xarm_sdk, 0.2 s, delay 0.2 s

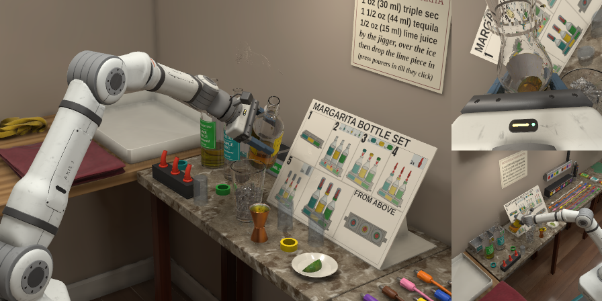R 737 324 200, 80 -12 -58, -50 -66 -56, 77. Base. Camera 23 -1228 865, 33 86 -38, 93 -36 0
arm.set_servo_cartesian([736.8, 324.3, 199.9, -136.1, -36.2, -67.0])
arm.set_gripper_position(595)
base.move(0.0, 0.0, 0.0)

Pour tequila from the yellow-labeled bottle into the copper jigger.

arm.set_servo_cartesian([751.0, 371.9, 178.1, -148.3, -51.8, -38.0])
arm.set_gripper_position(518)
